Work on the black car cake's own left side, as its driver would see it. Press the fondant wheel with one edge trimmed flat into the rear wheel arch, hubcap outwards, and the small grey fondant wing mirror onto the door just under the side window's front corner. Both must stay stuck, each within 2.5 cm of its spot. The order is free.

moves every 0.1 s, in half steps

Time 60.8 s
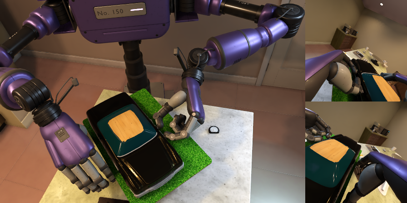C549 R428702360514598510556501417168t527481716i537683718m507683719r478684713l451681680e302653453 L491687378422540452446498584007t529441695i530393698m511424630r483429615l464431610e635654501

L507496507l500499500
L515492511l500499500
L525488518i500501499l500500498
L533482526l500500497
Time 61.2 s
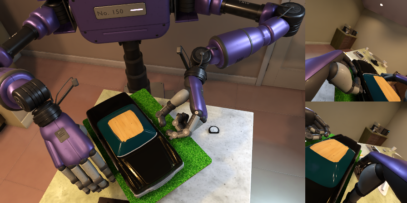C549 R428702360514598511556501417168t527481716i537683718m507683719r478684713l451681680e302653453 L494686380422540452447498585006t529441695i530394699m511424630r483429615l463430609e638654505

L544476532e523490540
L551472536l500501498e526486549
L552472538l500501498e524488550
L546480535e521492545
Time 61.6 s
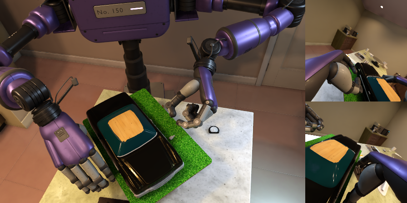C549 R428701360514598511556501417168t527481716i537683718m507683719r478684713l451681680e302653453 L505681387422539451447498584006t529441695i530394698m511424630r483430615l462431606e645652519

L533482523l501501498
L519488515i501501500m499500500
R499496504 L507492510
hold
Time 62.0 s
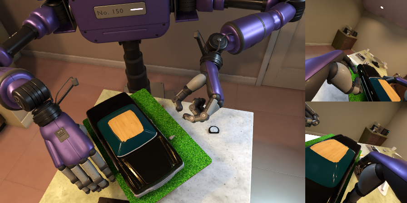C549 R428702360514598510556501417168t527481716i537683718m507683719r478684713l451681680e302653453 L510679391422539452447498585006t529441695i531395698m511424630r483430615l463432604e648651526

hold
hold
L499498504
hold
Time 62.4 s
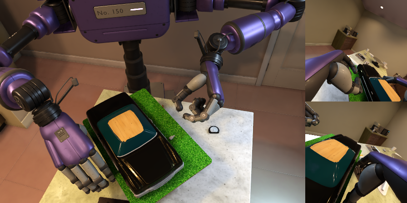C549 R428702360514598510556501417168t527481716i537683718m507683719r478684713l451681680e301653453 L510679391421539452447498585005t529441695i531395698m510424630r483430615l463432604e648651526

hold
L499498504
hold
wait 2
L500498500503500497500t500502500i499497500
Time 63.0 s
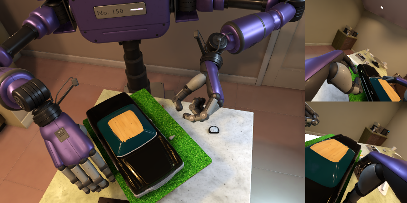C549 R428702360514598510556501417168t527481716i537683718m507683719r478684713l451681680e301653453 L510679391422539452447498585005t529441695i531395698m510424630r483430615l463432604e648651526

L499498499505500494500
L497498497511498488500
L496500493514498483500
L493500490518498475500
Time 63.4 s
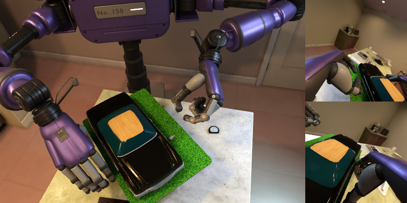C549 R428702360514598510556501417168t527481716i537683718m507683719r478684713l451681680e301653453 L510680390425548454446496584009t529443695i531392698m510424630r483430615l463432604e646646522

L492502488522498474500
L490502488523498472500
L490504488522498471500e449444420
L490504488522498471500m499500500e442442418
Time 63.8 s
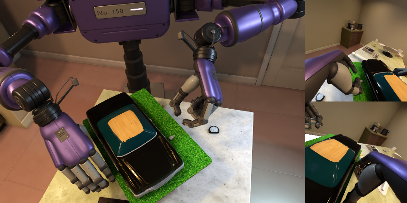C549 R428702360514598510556501417168t527481716i537683718m507683719r478684713l451681680e301653453 L509683387438569463443493582009t529443695i531392698m510424630r483430615l463432604e639635509

L490502488520498472500i501500500e439448421
L490504488522498471500
L490506488522496471500
L487506488519496471500
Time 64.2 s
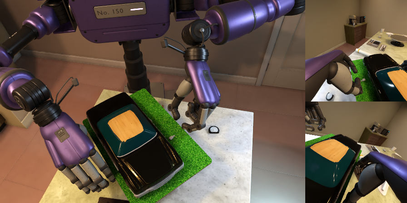C549 R428702360514598510556501417168t527481716i537683718m507683719r478684713l451681680e301653453 L509685385454585475440490580009t529443695i532392698m510424630r483430615l463432604e627624496

L484508488519498471500
L484510488519496471500
L481512488519496471500e401460424
L480514489519496471500
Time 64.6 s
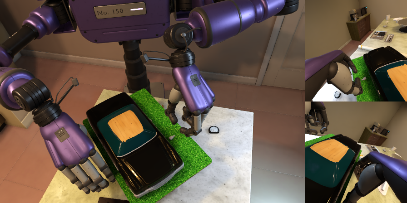C549 R428702360514598510556501417168t527481716i537683718m507683719r478684713l451681680e301653453 L507689383473596489436491577009t529443695i532392698m510424630r483430615l463432604e611614482

L478512491517496470500
L481512494515496473500
L484508493512498478500
L490506496507498484500
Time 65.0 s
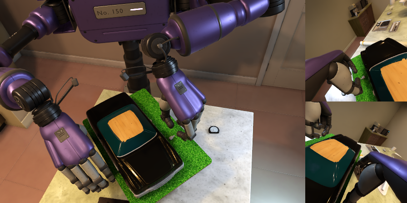C549 R428702360514598510556501417168t527481716i537683718m507683719r478684713l451681680e301653453 L504692382492600502433493574009t529443695i532392698m510424630r483430615l463432604e592608471

L493504499504500490500
hold
L500498503499500499500
Li499500500
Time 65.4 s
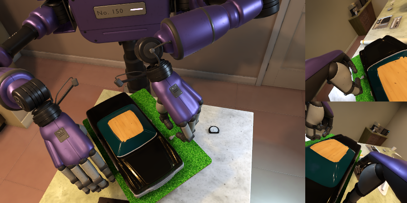C549 R428702360514598510556501417168t527481716i537683718m507683719r478684713l451681680e301653453 L504693381497600504432495573009t529443695i532392698m510424630r483430615l463432604e587607469

L500498503
hold
hold
L497502500
L493504499
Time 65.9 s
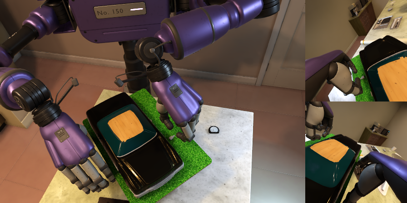C549 R428702360514598510556501417168t527481716i537683718m507683719r478684713l451681680e301653453 L504693381497600504432495573009t529443695i531392698m510424630r483430615l463432604e588607469

L491510497
L489514498
L489518498
L491518497
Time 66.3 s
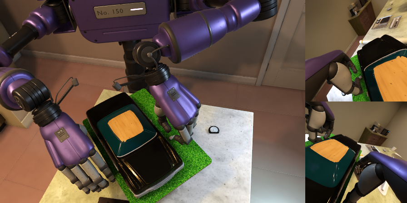C549 R428702360514598510556501417168t527481716i537683718m507683719r478684713l451681680e301653453 L502696380497600504432495573009t529443695i531392698m510424630r483430615l463432604e585609467

L496516499i501500500
L499512501e487514488
L500506503
L499502504
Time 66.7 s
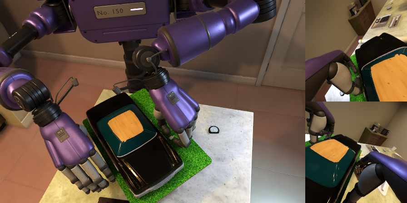C549 R428702360514598510556501417168t527481716i537683718m507683719r478684713l451681680e301653453 L501699379497600504432495573009t529443695i532392698m510424630r483430615l463432604e585610466

hold
hold
hold
hold
Lt500495501i499505500
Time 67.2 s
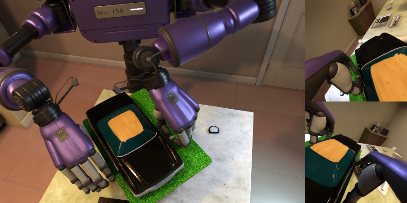C549 R428702360514598510556501417168t527481716i537683718m507683719r478684713l451681680e301653453 L501700379497600504432495573009t529443695i532392698m510424630r483430615l463432604e585610466

Lm501500500
Li499505500
Lt500497500i500506500
Li500506500
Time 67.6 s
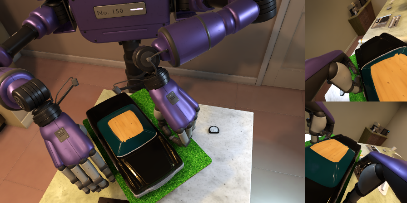C549 R428702360514598510556501417168t527481716i537683718m507683719r478684713l451681680e301653453 L501700379497600504432495573000t529438696i531398699m511424630r483430615l463432604e585610466

Lt501497499i501506499
Lt500497499i501506499m499499500
Lt500497500i501506500
Lt500497500i501505500
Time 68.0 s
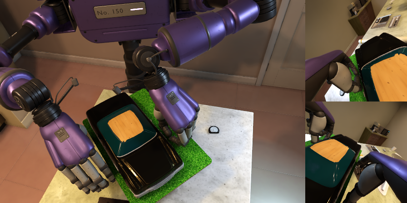C549 R428702360514598510556501417168t527481716i537683718m507683719r478684713l451681680e301653453 L501700379497600504432495573000t529435696i532404699m510424629r483430615l463432604e585610466

Lt500501500i500501499
L500498503t501498499i500502498m500500499r500500499l500499499
Lt501496498i500504497m501500494r500500495l501499496
Lt501495497i500505497l501499495
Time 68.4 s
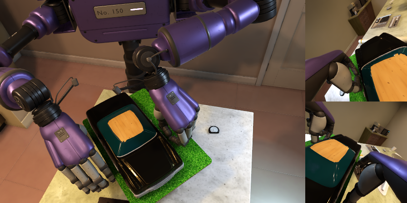C549 R428702360514598510556501417168t527481716i537683718m507683719r478684713l451681680e301653453 L501700379497600504432495573000t529436696i532405698m511424626r483430612l463431602e585610466

Lt501493497i500506497m501500494r500500495
Lm500500494r500500495l501499496
Lr500499495l501499496
Lm500500495r500499495l501499496
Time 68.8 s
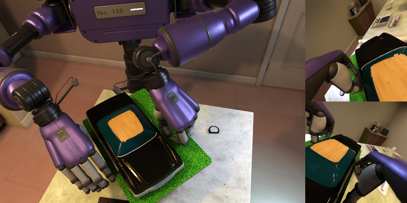C549 R428702360514598510556501417168t527481716i537683718m507683719r478684713l451681680e301653453 L501700379497600504432495573000t529435696i532405698m511424619r483429606l463430596e585610466

Lm500500495r499499495l500499496
hold
L500496503m500499495r499499495l500499496
L500494503i501507497m500499496l500499496
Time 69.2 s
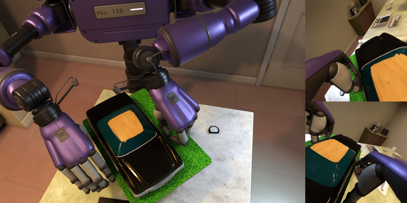C549 R428702360514598510556501417168t527481716i537683718m507683719r478684713l451681680e301653453 L501699379497600504432495573000t529435696i532404698m511423613r483429601l462428592e585610466

L500490503m500499496r500498497l500499497
L502486504m500498497r500498498l500498498
L503480506497500503500
L503476508496500507500r499497499
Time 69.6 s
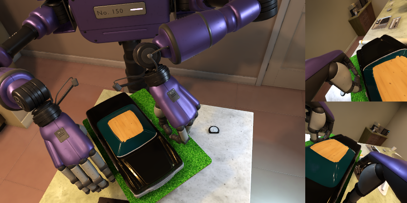C549 R428702360514598511556501417168t527481716i537683718m507683719r478684713l451681680e301653453 L501696380495600502432495573000t529436696i531405698m511421609r483427598l461426589e586609467

L506474511492502514500
L509474514485504522500
L515474516480504528500
L515474519477506533500e591538549
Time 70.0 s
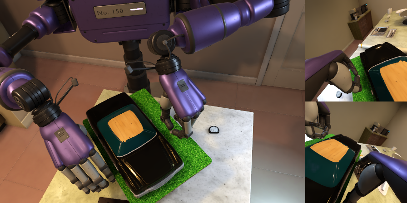C549 R428702360514598511556501417168t527481716i537683718m507683719r478684713l451681680e301653453 L502691381479597490436494576000t529436696i531405698m511421609r482425598l461426589e600611475

L512474519477506536500
L511476518477506536500
L508484512477504536500
L503488508476504538500
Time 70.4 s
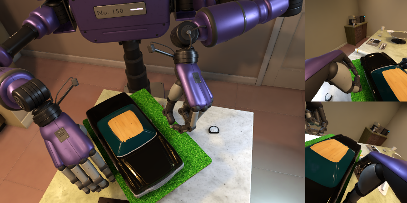C549 R428702360514598511556501417168t527481716i537683718m507683719r478684713l451681680e301653453 L503685383454585474440493580000t529436696i531405698m511421609r482425598l461426589e621621489

L499492510474504536500
L497494509474504536500e555572546
L496498507474504536500e547568544
L493500504474504533500
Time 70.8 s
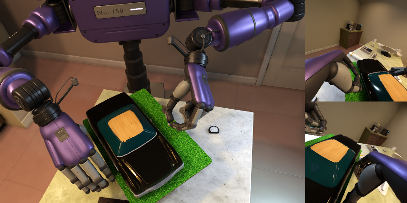C549 R428702360514598510556501417168t527481716i537683718m507683719r478684713l451681680e301653453 L500683383434564460445495583000t529436696i531405698m511421609r482425598l461426589e634635501

L490506502477504530500
L484508496481504526500
L483512495485502522500
L481516494488500516500
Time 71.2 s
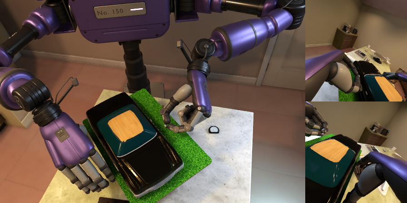C549 R428702360514598510556501417168t527481716i537683718m507683719r478684713l451681680e301653453 L497684381424547455448497585000t529435696i531405698m511421609r482425598l461426589e638647506

L483514495491500513500
L489508498495500509500
L494504500497500506500
hold
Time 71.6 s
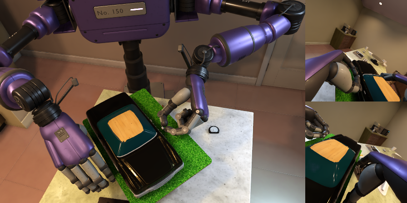C549 R428702360514598510556501417168t527481716i537683718m507683719r478684713l451681680e301653453 L494685380421541453448498585000t529435696i531405698m511421609r482425598l461426589e638653505

hold
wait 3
L500498500
hold
hold
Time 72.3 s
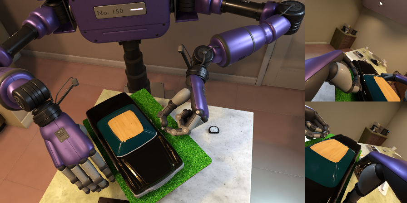C549 R428702360514598510556501417168t527481716i537683718m507683719r478684713l451681680e301653453 L494685379421541453448497585000t529435696i531405698m511421609r482425598l461426589e638653505

hold
L499500501
L496500502
L493500499
L491500497
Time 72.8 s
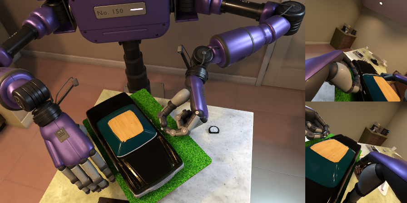C549 R428702360514598510556501417168t527481716i537683718m507683719r478684713l451681680e301653453 L494686379421541453448497585000t529435696i531405698m511421609r482425598l461426589e637653504

L491502497
L491502497
L491502497
L493500499
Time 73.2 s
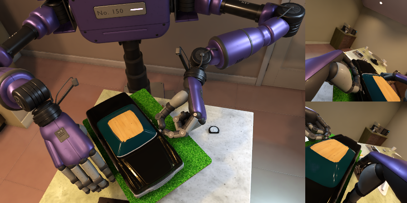C549 R428702360514598510556501417168t527481716i537683718m507683719r478684713l451681680e301653453 L492687378421541453448497585000t529435696i531405698m511421609r482425598l461426589e636654502

L494498500
L496498502e485498481
hold
hold
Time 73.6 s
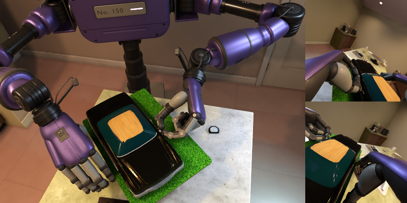C549 R428702360514598510556501417168t527481716i537682718m507683719r478684713l451681680e301653453 L491687377422541453448497585000t528435696i531405698m511421609r482425598l461426589e636653502

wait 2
Lt501495498i501505497
Lt500498499i500502499
Lt500501500i500499500l500500501
Lt500502500i500498500l500500501
Lt500504500i499496500l501500500
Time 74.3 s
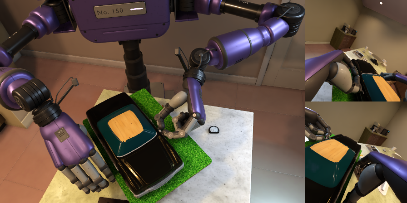C549 R428702360514598510556501417168t527481716i537683718m507683719r478684713l451681680e301653453 L491687377422541453448497585000t528436695i531404698m511421609r482425598l461426589e635653501

Lt500505500i499495500l501500500
Lt501505500i499491500m500502508r501504505l502503504
Lt501502500i499494500m500501510r500502505l501502505
Lm500501510r501503512l500502507
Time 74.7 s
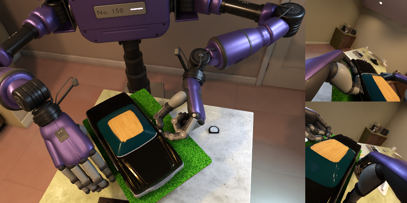C549 R428702360514598510556501417168t527481716i537683718m507683719r478684713l451681680e301653453 L491687377422541453448497585006t529442695i530395698m511423616r483428602l462429593e635653501

Lm500505508l500501504
Lm500503508r500500507l501504506
Lm499500509r499500504l502503506
Lr499500504
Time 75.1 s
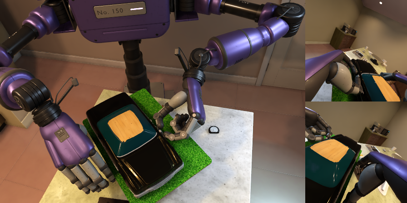C549 R428702360514598510556501417168t527481716i537683718m507683719r478684713l451681680e301653453 L491687377422541453448497585005t529441695i530395698m511426626r483428612l462432600e635653501

Lm500499503l501500503
Lm500499502r500501502l500499503
hold
L502498504
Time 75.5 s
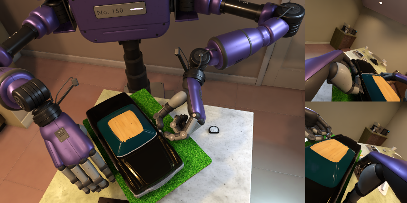C549 R428702360514598510556501417168t527481716i537683718m507683719r478684713l451681680e301653453 L491687377422541453448497585006t529441695i530394698m511424629r483429616l462432604e635653501

L506496505i500501499l501500500
L509494508
L513490512i501501500m499500500
L523486519
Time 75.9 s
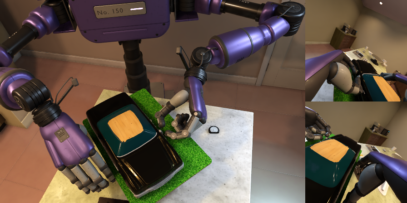C549 R428702360514598510556501417168t527481716i537683718m507683719r478684713l451681680e301653453 L493686379422541453448497585006t529441695i531394698m511424630r483430616l463431604e637653504

L533482523
L545478531
L551474536e529488549
L554472536e523486549
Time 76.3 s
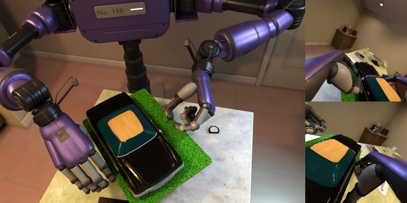C549 R428702360514598510556501417168t527481716i537683718m507683719r478684713l451681680e302653453 L502682385422541453447498585006t529441695i531395698m510424629r483430616l463431604e643651515

L548476534
L533478523
L519492518
L509496505
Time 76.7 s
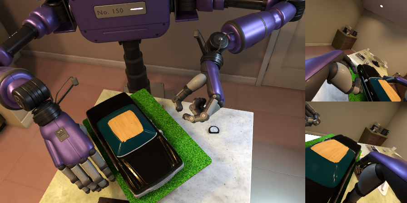C549 R428701360514598510556501417168t527481716i537683718m507683719r478684713l451681680e301653453 L510678390422541453448498585006t529441695i531395698m510424629r483430616l463432604e648650526

hold
L500498503
hold
Lm499500501
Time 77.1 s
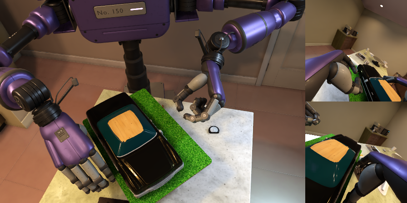C549 R428702360514598510556501417168t527481716i537683718m507683719r478684713l451681680e301653453 L511678390421541453448497585006t529441695i531395698m510424629r483430616l463432604e648650526

Lt500505505i499491508
Lt499526519i496467520
Lt498555523i496441520
Lt498566514i498438509
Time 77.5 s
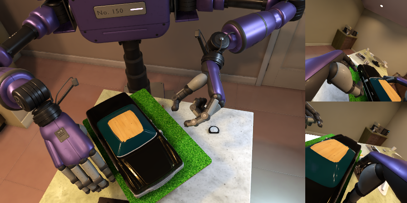C549 R428702360514598510556501417168t527481716i537683718m507683719r478684713l451681680e301653453 L511678390421541453448497585049t528467715i527360719m509424630r483430616l463432604e648650526

Lt498549502i500462500
Lt499524497m501500500
Lt500508499i500494499
Lt500504499
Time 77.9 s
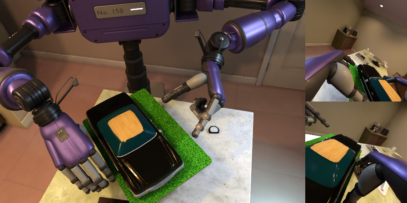C549 R428702360514598510556501417168t527481716i537683718m507683719r478684713l451681680e301653453 L511678390422541453448497585119t526517717i527319718m510424630r483430616l463432604e648650526

Li499497499
hold
Lt500492502i499509502
L503498506501498499500t500483502i500517502
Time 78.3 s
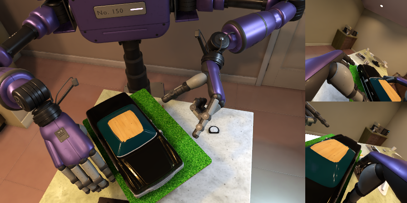C549 R428702360514598510556501417168t527481716i537683718m507683719r478684713l451681680e301653453 L511678390422541453448497585114t527514717i526323719m510424630r483430616l463432604e648650526

L507500510504496496500t500484501i500517501
L513500515508492494500t500489500i500512500
L518502519514488494500t500491500i500511500
L522504523518484489500t500488500i500513500
